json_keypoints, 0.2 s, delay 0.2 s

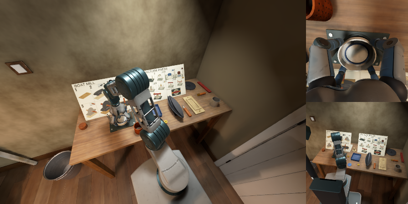R 540 156 59, 0 -1 -100, 73 68 0, 104, tips 0 -61 157, 61 0 158, 0 62 157, -62 0 157. Base. Camera 13 129 714, 63 -30 -72, -42 -91 0
{"arm": {"points": [540.0, 157.1, 178.7, 494.8, 114.0, 59.0, 585.2, 198.7, 58.5], "thumb": [0.0, -61.1, 157.2], "index": [61.0, 0.0, 157.6], "middle": [0.0, 61.7, 157.4], "ring": [-61.8, 0.0, 157.4]}, "base": [0.0, 0.0, 0.000]}

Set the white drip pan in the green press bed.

{"arm": {"points": [539.6, 156.3, 168.3, 499.7, 118.2, 48.6, 579.5, 192.9, 48.1], "thumb": [0.0, -51.3, 157.4], "index": [44.0, -2.0, 155.6], "middle": [0.0, 45.0, 156.3], "ring": [-44.8, -2.0, 156.5]}}
